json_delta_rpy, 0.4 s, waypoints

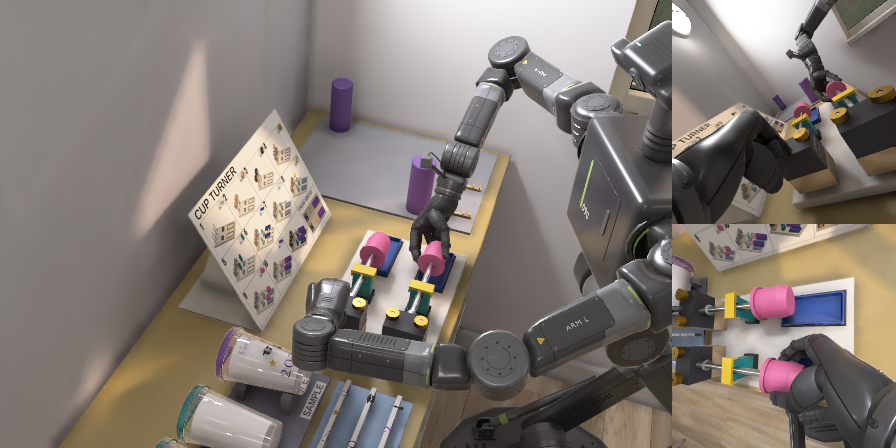R 322 -150 885, -10 89 -45, 65 -29 -71, 42, tips 14 18 124, 24 75 125, 5 74 126, -10 43 56, -22 42 50. L 536 35 917, -16 -53 -83, 18 82 -55, 0, tips 21 -44 80, 17 -51 125, 6 -43 75, -10 -40 67, -22 -39 60. Base. Camera 669 1136 2029, -8 -77 -63, -100 6 6

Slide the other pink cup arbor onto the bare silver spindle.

{"right": {"position": {"x": 5.4, "y": 13.4, "z": -0.2}, "rotation": {"roll": 0.0, "pitch": 0.0, "yaw": 0.1}, "grip": 0.28, "thumb": {"thumb_x": 6.6, "thumb_y": 41.9, "thumb_z": -15.8}, "index": {"index_x": -2.8, "index_y": -23.3, "index_z": -6.0}, "middle": {"middle_x": -0.2, "middle_y": -20.9, "middle_z": -7.2}, "ring": {"ring_x": -0.6, "ring_y": -0.5, "ring_z": 0.6}, "little": {"little_x": 0.4, "little_y": 0.0, "little_z": 0.0}}, "left": {"position": {"x": -2.4, "y": -0.4, "z": -18.9}, "rotation": {"roll": 1.3, "pitch": 0.4, "yaw": 0.1}, "thumb": {"thumb_x": 0.1, "thumb_y": -0.2, "thumb_z": -0.4}, "index": {"index_x": 0.0, "index_y": 1.1, "index_z": -1.0}, "middle": {"middle_x": 0.3, "middle_y": 0.0, "middle_z": 0.8}, "ring": {"ring_x": 0.1, "ring_y": 0.2, "ring_z": 0.6}, "little": {"little_x": -0.4, "little_y": 0.0, "little_z": 0.7}}, "base": {"forward": 0.0, "left": 0.1, "turn_left": 0.0}}
